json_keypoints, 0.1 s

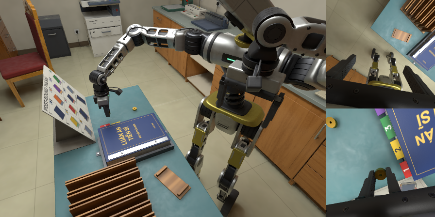R 391 -497 90, -2 2 -100, 64 77 0, 25. L 383 128 433, 0 0 -100, 0 -100 0, 110. Base. Camera 802 208 755, -60 -48 -64, -63 77 1
{"right": {"points": [393.3, -499.9, 210.2, 376.5, -514.4, 90.1, 404.9, -480.1, 90.3]}, "left": {"points": [383.3, 127.6, 553.3, 383.3, 62.6, 433.3, 383.1, 192.6, 433.3]}, "base": [0.0, 0.0, 0.000]}

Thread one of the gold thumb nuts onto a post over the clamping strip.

{"right": {"points": [430.1, -449.8, 235.1, 418.7, -461.5, 114.9, 433.2, -430.0, 115.5]}, "left": {"points": [383.1, 127.7, 553.4, 383.1, 62.7, 433.4, 383.0, 192.7, 433.3]}, "base": [0.1, 0.0, 0.000]}
